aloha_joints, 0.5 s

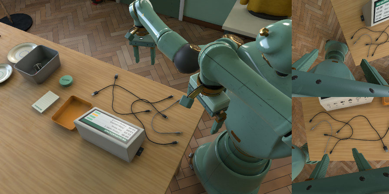R joints 129 -21 89 111 16 139 -4, 407 -382 231, 11 29 -95, 68 -72 -15, 60. L joints 147 11 -95 83 -89 124 -149, 408 7 353, 0 0 -100, 0 -100 0, 110. Torso joints 252. Camera 700 278 924, -24 -56 -80, -90 44 -3
[2.571, 0.190, -1.650, 1.445, -1.546, 2.156, -2.602, 1.00, 2.248, -0.373, 1.550, 1.933, 0.272, 2.424, -0.072, 0.55, 0.252]

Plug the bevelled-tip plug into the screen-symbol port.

[2.586, 0.330, -1.672, 1.557, -1.558, 2.172, -2.644, 1.00, 2.284, -0.415, 1.959, 2.047, 0.480, 2.190, -0.575, 0.33, 0.253]
